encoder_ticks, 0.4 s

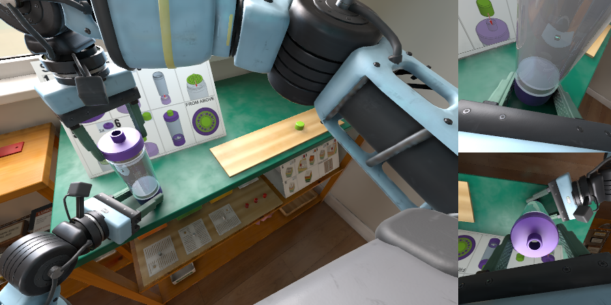R joints 138 -1 -88 68 -74 98 -138, 520 60 1028, 0 1 -100, -48 88 1, 74. L joints 44 22 -24 125 -139 59 -9, 517 65 856, 61 -68 -40, -75 -67 0, 61. Torso joints 352. Camera 208 -31 1255, 65 -27 -71, -38 -93 0
3622,2040,1051,2823,1203,3158,477,74,2551,2294,1778,3466,463,2715,1944,61,352

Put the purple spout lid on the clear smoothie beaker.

3618,2040,1044,2828,1201,3151,527,64,2552,2294,1778,3466,463,2716,1944,51,352
